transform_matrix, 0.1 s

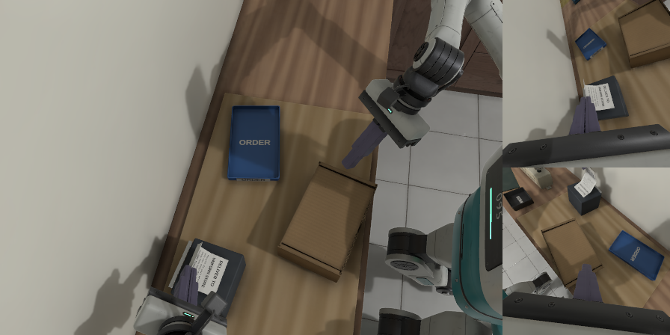R 403 -71 146, 37 34 -87, 67 -74 0, 0. L 651 231 158, 28 -63 -72, -90 8 -42, 0. Base. Camera 456 367 917, 16 -44 -89, -97 -25 -5
right matrix: 0.643 0.672 0.368 0.403 0.581 -0.741 0.338 -0.071 0.500 -0.004 -0.866 0.146; gripper: 0.000
left matrix: -0.328 -0.902 0.281 0.651 -0.771 0.083 -0.632 0.231 0.546 -0.424 -0.722 0.158; gripper: 0.000
base: 0.000 0.000 0.000

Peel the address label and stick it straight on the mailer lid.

left matrix: -0.306 -0.910 0.281 0.634 -0.770 0.063 -0.635 0.227 0.560 -0.410 -0.719 0.185
